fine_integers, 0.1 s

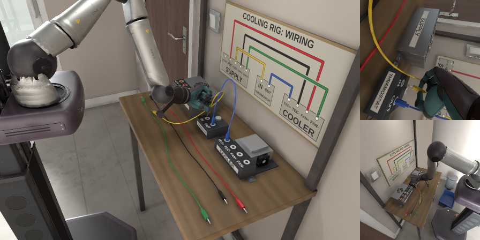R 611 74 94, 80 -32 -50, 37 93 0, 0, tips 16 35 106, 19 56 108, 7 45 63, -10 43 56, -22 41 51. Base. Camera 269 -743 660, 20 79 -58, 97 -25 0
61119,7414,9375,3928,20710,-2293,37,1588,3484,10582,1926,5563,10810,667,4478,6302,-1008,4270,5623,-2170,4133,5129,0,0,0

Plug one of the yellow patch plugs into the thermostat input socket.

61190,7412,9100,3913,20705,-2283,13,1919,5130,9672,2256,3939,9751,669,4447,6342,-1020,4297,5602,-2106,4059,5187,-8,-4,0
